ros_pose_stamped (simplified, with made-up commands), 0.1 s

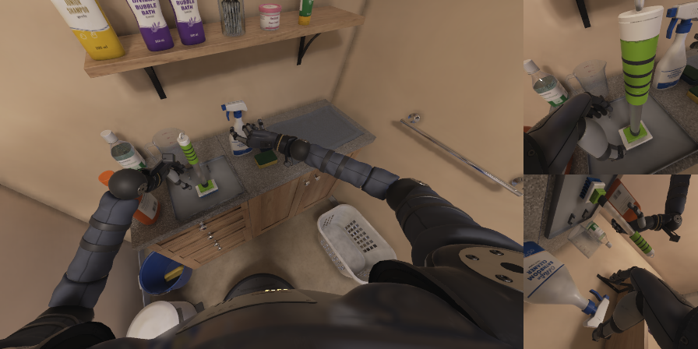R 652 -49 1088, 94 32 8, -32 95 -1, 96, tips 15 -9 124, 24 102 125, 6 102 125, -10 40 66, -21 39 59. L 521 195 996, 12 -40 -91, -95 -30 1, 69, tips 15 -5 124, 21 -88 125, 4 -89 125, -12 -89 121, -28 -91 109. Base. Head -10 54. Camera 122 -12 1511, 58 -10 -81, -17 -99 0
right_pose: {position: {x: 0.6516, y: -0.0488, z: 1.0877}, orientation: {x: -0.115, y: 0.667, z: 0.118, w: 0.727}}
right_gripper: {position: 0.0960}
right_thumb: {thumb_x: 0.0147, thumb_y: -0.0087, thumb_z: 0.1239}
right_index: {index_x: 0.0237, index_y: 0.1024, index_z: 0.1252}
right_middle: {middle_x: 0.0063, middle_y: 0.1023, middle_z: 0.1254}
right_ring: {ring_x: -0.0100, ring_y: 0.0401, ring_z: 0.0661}
right_little: {little_x: -0.0214, little_y: 0.0386, little_z: 0.0592}
left_pose: {position: {x: 0.5213, y: 0.1954, z: 0.9963}, orientation: {x: 0.788, y: -0.577, z: 0.172, w: 0.130}}
left_gripper: {position: 0.0685}
left_thumb: {thumb_x: 0.0152, thumb_y: -0.0048, thumb_z: 0.1242}
left_index: {index_x: 0.0208, index_y: -0.0880, index_z: 0.1252}
left_middle: {middle_x: 0.0035, middle_y: -0.0886, middle_z: 0.1249}
left_ring: {ring_x: -0.0125, ring_y: -0.0891, ring_z: 0.1211}
left_little: {little_x: -0.0278, little_y: -0.0909, little_z: 0.1086}
base: {forward: 0.0000, left: 0.0000, turn_left: 0.000}
head: {pan: -0.173, tilt: 0.944}

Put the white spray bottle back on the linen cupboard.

right_pose: {position: {x: 0.6413, y: -0.0523, z: 1.0908}, orientation: {x: -0.115, y: 0.666, z: 0.119, w: 0.727}}
right_gripper: {position: 0.0956}
right_thumb: {thumb_x: 0.0149, thumb_y: -0.0084, thumb_z: 0.1236}
right_index: {index_x: 0.0236, index_y: 0.1023, index_z: 0.1252}
right_middle: {middle_x: 0.0066, middle_y: 0.1018, middle_z: 0.1255}
right_ring: {ring_x: -0.0101, ring_y: 0.0400, ring_z: 0.0660}
right_little: {little_x: -0.0208, little_y: 0.0387, little_z: 0.0589}
left_pose: {position: {x: 0.5201, y: 0.1998, z: 1.0049}, orientation: {x: 0.788, y: -0.577, z: 0.172, w: 0.130}}
left_thumb: {thumb_x: 0.0153, thumb_y: -0.0049, thumb_z: 0.1240}
left_middle: {middle_x: 0.0036, middle_y: -0.0891, middle_z: 0.1248}
left_ring: {ring_x: -0.0124, ring_y: -0.0891, ring_z: 0.1211}
left_little: {little_x: -0.0277, little_y: -0.0914, little_z: 0.1086}
